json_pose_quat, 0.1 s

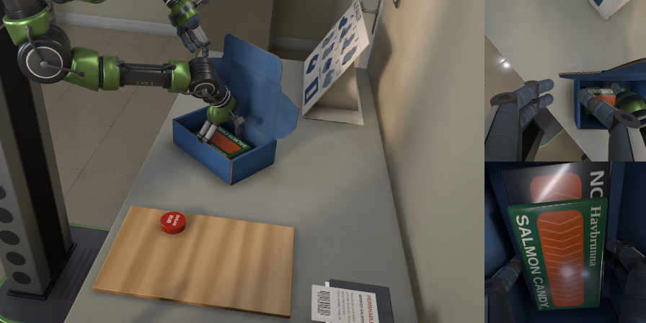R 498 -3 22, 0 0 -100, -65 -76 0, 105, tips 0 -61 145, 12 60 146, -12 61 147. L 407 137 235, 29 29 -91, 71 -71 0, 32, tips 0 25 145, 12 -24 146, -12 -23 146. Base. Camera 642 -1070 757, -6 81 -59, 99 13 7
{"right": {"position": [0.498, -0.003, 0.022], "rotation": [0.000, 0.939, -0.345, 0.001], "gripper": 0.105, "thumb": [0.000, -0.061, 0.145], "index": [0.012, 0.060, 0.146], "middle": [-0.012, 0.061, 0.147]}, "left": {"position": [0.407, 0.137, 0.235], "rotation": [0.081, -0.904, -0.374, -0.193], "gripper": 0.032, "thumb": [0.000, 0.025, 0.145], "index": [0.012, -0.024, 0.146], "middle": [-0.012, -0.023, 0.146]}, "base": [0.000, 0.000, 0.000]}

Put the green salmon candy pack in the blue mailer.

{"right": {"position": [0.497, -0.001, 0.021], "gripper": 0.090, "thumb": [0.000, -0.047, 0.147], "index": [0.012, 0.048, 0.148], "middle": [-0.012, 0.049, 0.148]}, "left": {"middle": [-0.012, -0.024, 0.146]}}
